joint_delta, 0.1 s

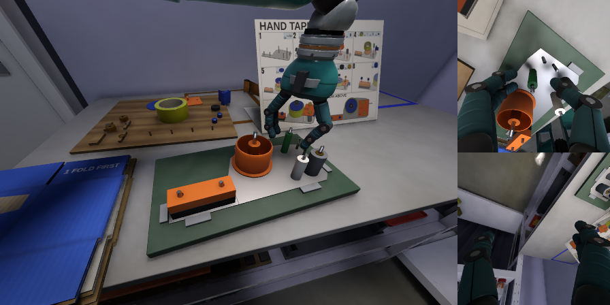R joints 96 86 -66 141 93 -91 8, 344 -250 275, 32 -12 -94, 35 94 0, 126, tips 0 -75 146, 12 74 147, -12 74 147. L joints 80 30 -70 77 -100 87 -43, 494 53 67, -3 1 -100, -26 -97 -1, 53, tips 0 36 146, 12 -34 147, -12 -34 147. Torso joints 487. Base. Head 28 40. Camera 183 40 254, 68 36 -64, 47 -88 0

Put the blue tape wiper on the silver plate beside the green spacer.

L511510507515509511507501t500500500i500500500m500499500 B500500500 E500500
